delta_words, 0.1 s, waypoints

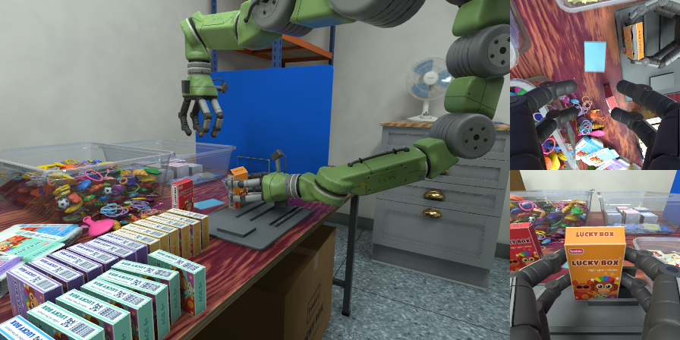R -38 210 801, -84 15 52, 52 -1 85, 59, tips 18 -37 146, 18 38 146, -18 37 146, -18 -37 146. L -142 72 817, 0 100 0, 69 0 -73, 44, tips 18 32 140, 18 -28 137, -18 -28 138, -18 28 137. Base. Camera 269, 0 20 98, 100 -1 0

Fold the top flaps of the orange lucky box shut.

R right 0 tipaway 0 close 14t500504499i500496500m500496500r500504500 L down 18 cw 1 open 15t500506499i500490502m500490501r500510502 B500500500
